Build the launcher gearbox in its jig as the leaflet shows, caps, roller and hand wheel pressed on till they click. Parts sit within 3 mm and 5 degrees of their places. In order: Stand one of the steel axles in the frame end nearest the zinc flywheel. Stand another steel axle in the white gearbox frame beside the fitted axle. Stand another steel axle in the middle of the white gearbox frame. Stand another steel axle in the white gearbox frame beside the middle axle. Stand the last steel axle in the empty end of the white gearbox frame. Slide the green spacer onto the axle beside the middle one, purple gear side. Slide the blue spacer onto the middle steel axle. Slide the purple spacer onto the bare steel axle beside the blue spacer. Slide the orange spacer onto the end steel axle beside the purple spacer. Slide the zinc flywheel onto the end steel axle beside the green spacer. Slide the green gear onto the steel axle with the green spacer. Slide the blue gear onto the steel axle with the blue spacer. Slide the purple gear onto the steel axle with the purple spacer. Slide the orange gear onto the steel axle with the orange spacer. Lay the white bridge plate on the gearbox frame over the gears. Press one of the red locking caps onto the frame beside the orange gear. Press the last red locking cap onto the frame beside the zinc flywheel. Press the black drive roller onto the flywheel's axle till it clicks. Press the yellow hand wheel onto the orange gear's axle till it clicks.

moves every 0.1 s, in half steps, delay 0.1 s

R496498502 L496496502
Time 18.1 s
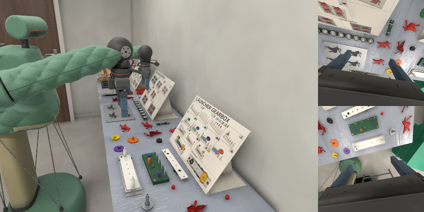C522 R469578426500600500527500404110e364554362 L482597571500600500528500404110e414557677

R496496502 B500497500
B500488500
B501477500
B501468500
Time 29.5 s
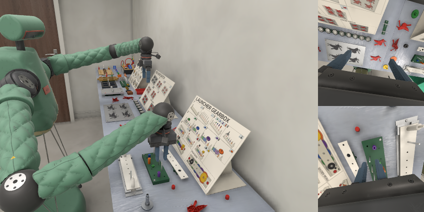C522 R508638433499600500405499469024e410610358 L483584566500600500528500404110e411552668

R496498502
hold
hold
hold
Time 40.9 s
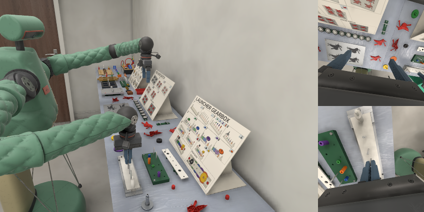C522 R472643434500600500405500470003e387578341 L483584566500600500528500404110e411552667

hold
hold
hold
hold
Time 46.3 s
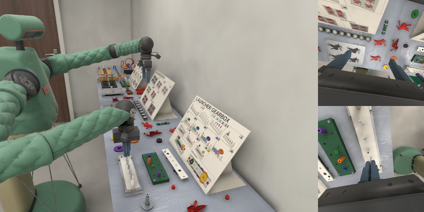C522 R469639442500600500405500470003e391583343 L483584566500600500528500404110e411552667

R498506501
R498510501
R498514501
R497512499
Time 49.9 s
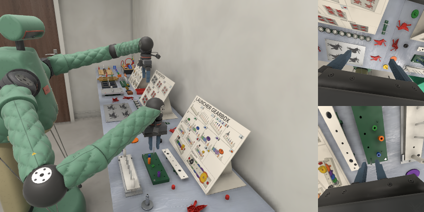C522 R500643461500600500405500470024e421612366 L483584566500600500528500404110e411552668

hold
R498496501500500500476
hold
hold
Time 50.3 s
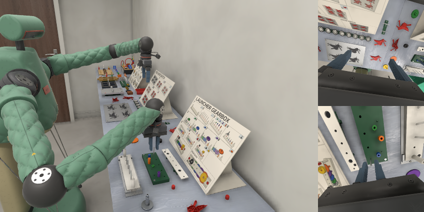C522 R500644462500600500405500470009e420612366 L483584566500600500528500404110e411552668

hold
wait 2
R498482501
R496466500
R485450496
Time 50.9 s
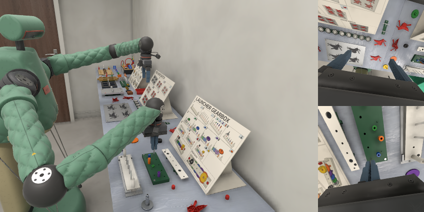C522 R500642461500600500405500470003e421612366 L483584566500600500528500404110e411552668

R470446492
R445454481
R424470473
R410488467
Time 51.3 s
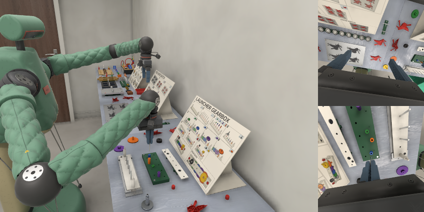C522 R492633459501600500405500470003e418607363 L483584566500600500527500404110e411552668

R408504467
R411516470
R419524471
R437526478
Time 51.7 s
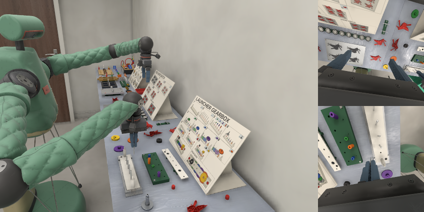C522 R474635452501600500405500470003e404596351 L483584566500600500528500404110e411552668

R458524486
R480514494
hold
hold
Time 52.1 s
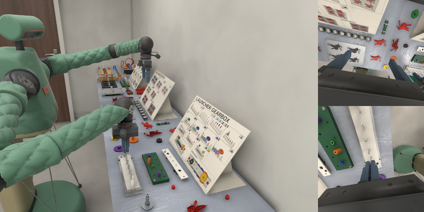C522 R467639449500600500405500470003e395588345 L483584566500600500528500404110e411552668

hold
R496498502
R496502502
R496508502
R498510501
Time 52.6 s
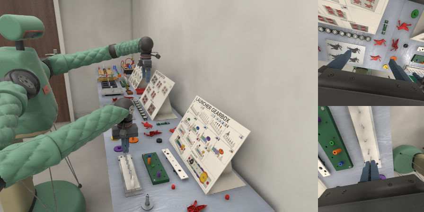C522 R467640449500600500405500470003e395588345 L483584566500600500528500404110e411552668

R498512501
R498510501
R496506502
hold
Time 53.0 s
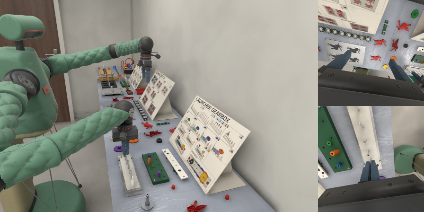C522 R467643449500600500405500470003e395588345 L483584566500600500528500404110e411552668

hold
R498498501500500500514
hold
hold
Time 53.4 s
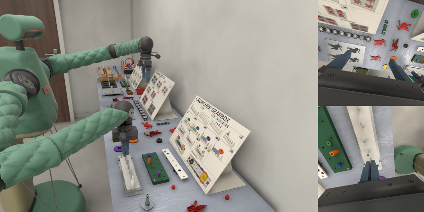C522 R467643449500600500405500470003e395589345 L483584566500600500528500404110e411552668

hold
R498492501500500500514
R504476498
R517460494
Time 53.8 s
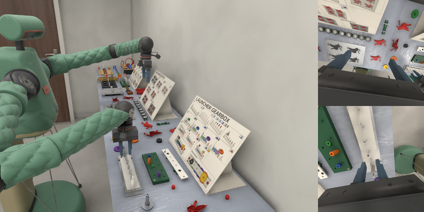C522 R467643449500600500405500470031e395589345 L483584566500600500528500404110e411552668

R546456485
R573468477
R590490470
R595510467
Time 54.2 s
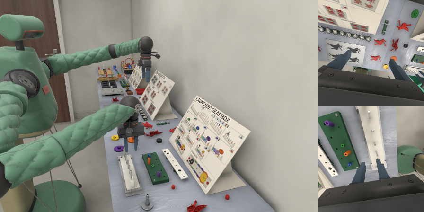C522 R476636446500600500405500470031e398591347 L483584566500600500528500404110e411552668

R591530469
R581542474
R553546482
R531542490
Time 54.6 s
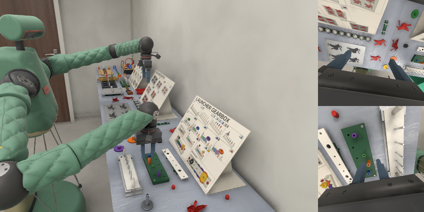C522 R495641440499600500405500470031e405599352 L483584566500600500528500404110e411552668

R510524498499498498500
hold
hold
hold
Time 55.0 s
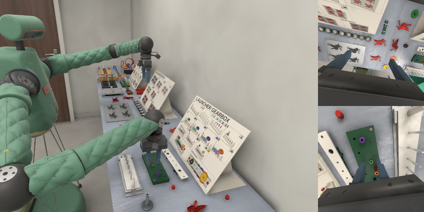C522 R499648439500600500405500469031e406602353 L483584566500600500528500404110e411552668

hold
R497506499
R497514499
R496512500500502500500
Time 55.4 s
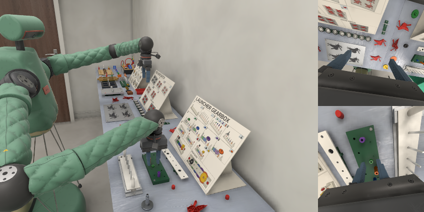C522 R499648439500600500405500469031e406602353 L483584566500600500528500404110e411552668

R496506502
hold
hold
R498496501500500500469
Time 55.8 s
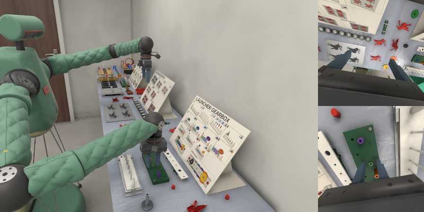C522 R499651438500600500405500470031e406602353 L483584566500600500528500404110e411552668

hold
hold
hold
hold
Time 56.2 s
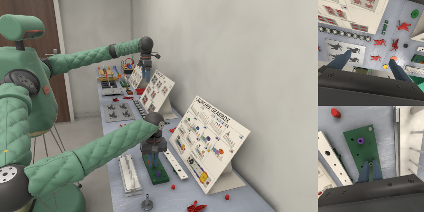C522 R499651438500600500405500470011e406602353 L483584566500600500528500404110e411552668

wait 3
R498490501
R495478503
R479454503
R460434505
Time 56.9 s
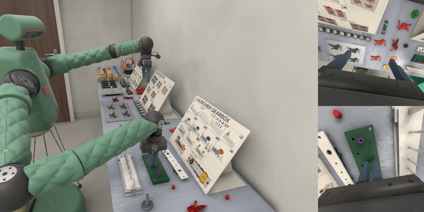C522 R499648439500600500405500470011e406602353 L483584566500600500528500404110e411552668

R435428508
R413436511
R398452512
R398470514
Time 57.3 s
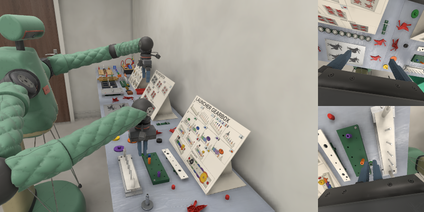C522 R485635440501600500405500470011e400593348 L483584566500600500528500404110e411552668

R415490511
R442504509
R469506505
hold
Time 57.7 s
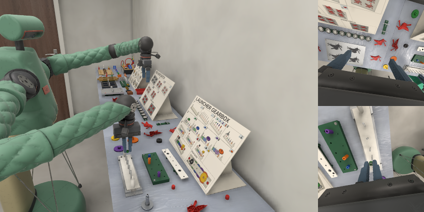C522 R469634442500600500405500470011e391582343 L483584566500600500528500404110e411552668

hold
hold
R496510502
R496522502499500498500
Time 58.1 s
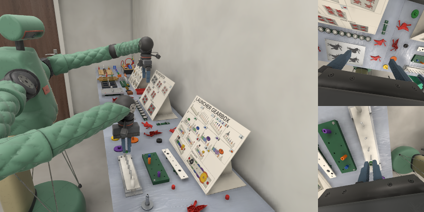C522 R469635442500600500405500470011e391582343 L483584566500600500528500404110e411552668

R498526501
R498522501
R498514501
hold
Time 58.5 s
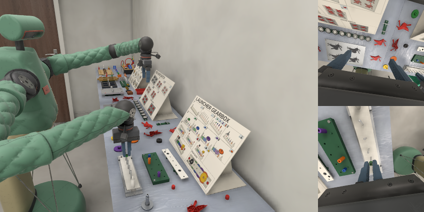C522 R469640442500600500405500470011e391582343 L483584566500600500528500404110e411552668

hold
hold
R498512501
R498530501
R498540501
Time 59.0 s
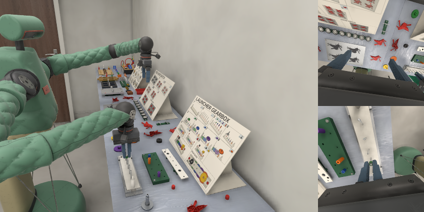C522 R469643442500600500405500470011e391583343 L483584566500600500528500404110e411552668

R498538501
R496528500
R496516502
hold
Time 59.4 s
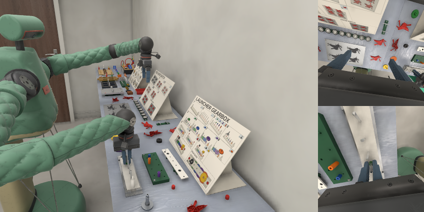C522 R469650442500600500405500470011e391584343 L483584566500600500528500404110e411552668

R498498501
hold
hold
hold
R498498501500500500510
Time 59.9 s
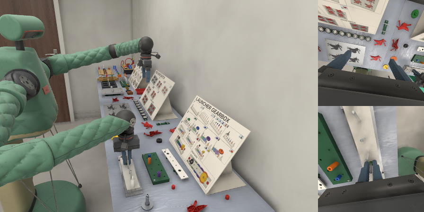C522 R469650442500600500405500470011e391585343 L483584566500600500528500404110e411552668

R498498501500500500509
hold
R498488501
R496474502
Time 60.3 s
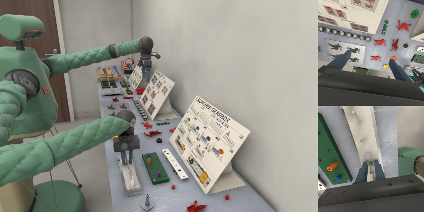C522 R469651442500600500405500470020e391585343 L483584566500600500528500404110e411552668

R496460502
R498452501500500500511
R507448506
R519446513
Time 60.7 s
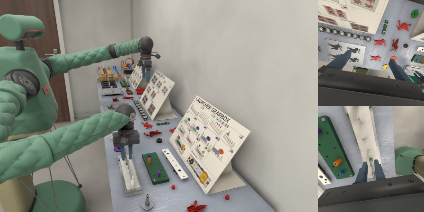C522 R469643442500600500405500470028e391583343 L483584566500600500528500404110e411552668

R545460530e558564531
R570486543
R586510553
R587528555
